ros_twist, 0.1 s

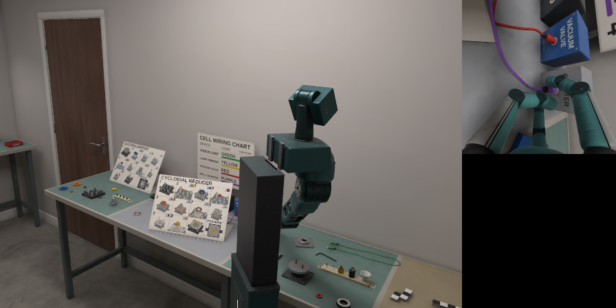R 86 679 905, 6 81 -58, 88 22 41, 26, tips 0 22 125, 19 11 153, -17 10 153. Base. Camera -499 -1085 1805, 24 93 -28, 97 -24 3

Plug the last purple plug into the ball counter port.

twist: {linear: {x: 0.000, y: 0.000, z: 0.000}, angular: {x: 0.00, y: 0.00, z: 0.00}}
gripper: {position: 0.024}
thumb: {thumb_x: 0.000, thumb_y: 0.000, thumb_z: 0.000}
index: {index_x: -0.038, index_y: -0.025, index_z: 0.001}
middle: {middle_x: 0.042, middle_y: -0.030, middle_z: -0.006}
cmd_vel: {linear: {x: 0.000, y: 0.000}, angular: {z: 0.00}}
